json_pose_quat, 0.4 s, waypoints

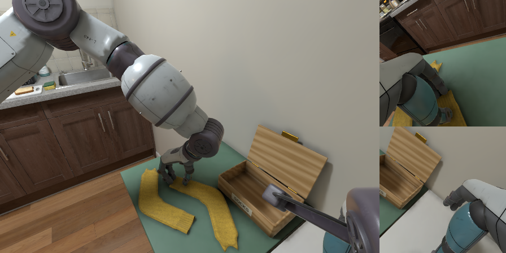R 655 -448 1006, 0 0 -100, 100 0 0, 119, tips 21 -14 152, 30 130 154, 6 130 155. L 675 -8 841, 1 -1 -100, 40 -92 1, 30, tips 21 -33 153, 30 -83 155, 6 -84 155. Camera 395 -413 1352, 55 65 -51, 75 -66 -3
{"right": {"position": [0.655, -0.448, 1.006], "rotation": [0.000, 0.707, 0.707, 0.000], "gripper": 0.119, "thumb": [0.021, -0.014, 0.152], "index": [0.030, 0.130, 0.154], "middle": [0.006, 0.130, 0.155]}, "left": {"position": [0.675, -0.008, 0.841], "rotation": [0.005, 0.979, 0.205, 0.002], "gripper": 0.030, "thumb": [0.021, -0.033, 0.153], "index": [0.030, -0.083, 0.155], "middle": [0.006, -0.084, 0.155]}}

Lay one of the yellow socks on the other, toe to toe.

{"left": {"position": [0.674, -0.007, 0.847], "gripper": 0.022, "thumb": [0.021, -0.037, 0.153], "index": [0.030, -0.078, 0.155], "middle": [0.006, -0.078, 0.155]}}
